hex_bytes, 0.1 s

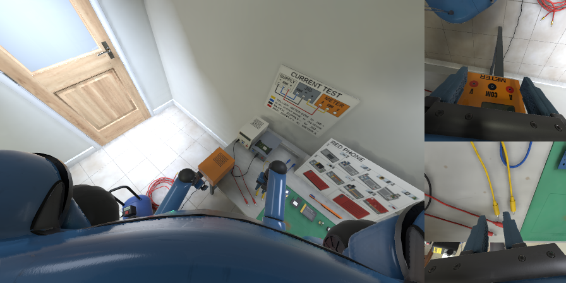R 278 840 197, -11 98 -19, 86 0 -51, 28. L -73 842 241, 19 97 18, -70 0 71, 94. Base. Camera 906, 0 85 53, 100 0 0

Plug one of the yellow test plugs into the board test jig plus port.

7F7808879800800800B2A800800800800800800000800800800
